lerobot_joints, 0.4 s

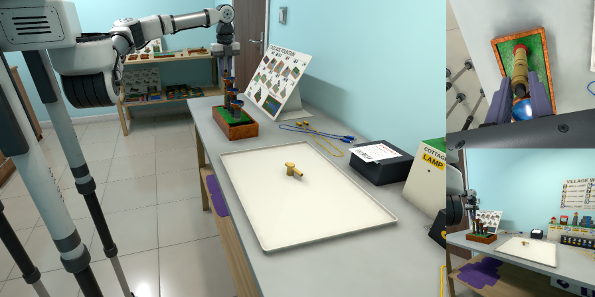R joints -76 102 87 77 79 96 -87, 716 359 1004, -1 0 -100, 100 -8 -1, 20. Torso joints 627. Base. Camera 315 -689 1262, 29 83 -48, 93 -35 -4
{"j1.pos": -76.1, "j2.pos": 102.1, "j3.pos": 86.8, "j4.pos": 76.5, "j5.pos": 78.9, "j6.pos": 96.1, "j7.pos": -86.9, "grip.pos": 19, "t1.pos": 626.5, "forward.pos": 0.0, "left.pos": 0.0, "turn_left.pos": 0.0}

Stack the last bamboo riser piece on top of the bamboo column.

{"j1.pos": -76.2, "j2.pos": 101.0, "j3.pos": 87.8, "j4.pos": 77.2, "j5.pos": 79.8, "j6.pos": 94.8, "j7.pos": -87.1, "grip.pos": 0, "t1.pos": 626.6, "forward.pos": -0.1, "left.pos": -0.1, "turn_left.pos": 0.0}
